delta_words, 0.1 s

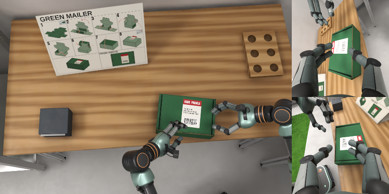R 260 1120 251, -82 57 2, 10 11 99, 40, tips 0 -29 145, 12 28 147, -12 28 147. L 128 1139 203, 68 54 49, -5 71 -71, 40, tips 0 29 146, 12 -28 147, -12 -28 147. Base. Camera 1322, 0 96 29, 100 0 0

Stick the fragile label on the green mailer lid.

done
